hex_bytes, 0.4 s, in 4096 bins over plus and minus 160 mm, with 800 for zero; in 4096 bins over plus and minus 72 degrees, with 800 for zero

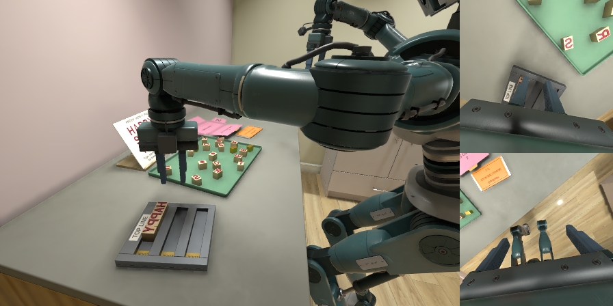R 335 61 919, 0 100 0, 64 0 77, 110. L -116 257 406, 0 100 0, 99 0 14, 30. Base. Camera 338, 1 43 90, 100 -3 0

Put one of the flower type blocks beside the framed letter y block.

800800800800800800000DA3A5F8427FB7FB6C1BAA800800800
